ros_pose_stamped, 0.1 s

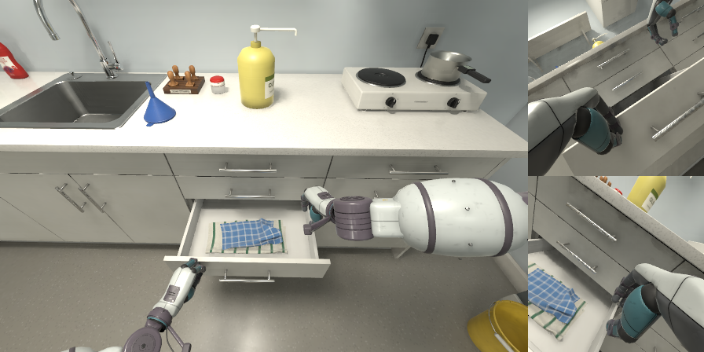R 629 -154 722, 14 2 -99, 98 16 14, 37, tips 21 29 153, 30 86 155, 6 86 154. L 498 225 564, 60 -14 -78, -77 16 -62, 0, tips 21 -50 152, 30 -65 154, 6 -62 153. Base. Head 0 46. Camera 237 0 1316, 69 0 -72, 0 -100 0
right_pose: {position: {x: 0.6289, y: -0.1541, z: 0.7223}, orientation: {x: 0.647, y: 0.759, z: 0.052, w: 0.046}}
right_gripper: {position: 0.0365}
right_thumb: {thumb_x: 0.0211, thumb_y: 0.0292, thumb_z: 0.1527}
right_index: {index_x: 0.0298, index_y: 0.0860, index_z: 0.1548}
right_middle: {middle_x: 0.0058, middle_y: 0.0863, middle_z: 0.1542}
left_pose: {position: {x: 0.4984, y: 0.2251, z: 0.5635}, orientation: {x: -0.595, y: 0.734, z: -0.260, w: 0.201}}
left_gripper: {position: 0.0000}
left_thumb: {thumb_x: 0.0205, thumb_y: -0.0501, thumb_z: 0.1524}
left_index: {index_x: 0.0299, index_y: -0.0648, index_z: 0.1544}
left_middle: {middle_x: 0.0063, middle_y: -0.0618, middle_z: 0.1529}
base: {forward: 0.0000, left: 0.0000, turn_left: 0.000}
head: {pan: 0.001, tilt: 0.803}

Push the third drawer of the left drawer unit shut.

right_pose: {position: {x: 0.6291, y: -0.1539, z: 0.7222}, orientation: {x: 0.647, y: 0.759, z: 0.052, w: 0.046}}
right_gripper: {position: 0.0368}
right_thumb: {thumb_x: 0.0214, thumb_y: 0.0293, thumb_z: 0.1528}
right_index: {index_x: 0.0294, index_y: 0.0863, index_z: 0.1539}
right_middle: {middle_x: 0.0060, middle_y: 0.0867, middle_z: 0.1541}
left_pose: {position: {x: 0.5528, y: 0.2255, z: 0.5647}, orientation: {x: -0.605, y: 0.721, z: -0.262, w: 0.212}}
left_gripper: {position: 0.0006}
left_thumb: {thumb_x: 0.0213, thumb_y: -0.0518, thumb_z: 0.1520}
left_index: {index_x: 0.0297, index_y: -0.0629, index_z: 0.1537}
left_middle: {middle_x: 0.0058, middle_y: -0.0653, middle_z: 0.1544}
head: {pan: 0.003, tilt: 0.802}
